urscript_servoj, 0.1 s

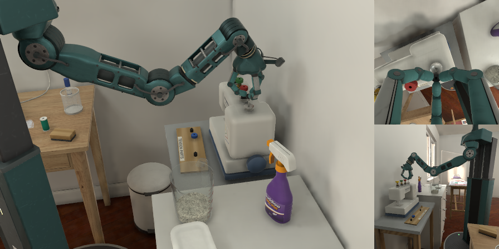R joints 48 59 74 26 -98 148, 505 -406 295, 2 -3 -100, -100 9 -2, 14, tips 0 -16 136, 12 7 136, -13 8 136. Torso joints 626. Base. Camera -475 -979 909, 64 55 -53, 62 -78 -5
servoj([0.8434, 1.0223, 1.2916, 0.4565, -1.7148, 2.5852])
rq_move(231)
set_thumb([0.000, -0.016, 0.136])
set_index([0.012, 0.007, 0.136])
set_middle([-0.013, 0.008, 0.136])
set_torso([0.626])
set_base([0.000, 0.000, 0.0000])

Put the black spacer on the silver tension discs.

servoj([0.8435, 1.0186, 1.2905, 0.4562, -1.7105, 2.5830])
rq_move(255)
set_thumb([0.000, -0.011, 0.133])
set_index([0.009, 0.004, 0.134])
set_middle([-0.008, 0.002, 0.132])
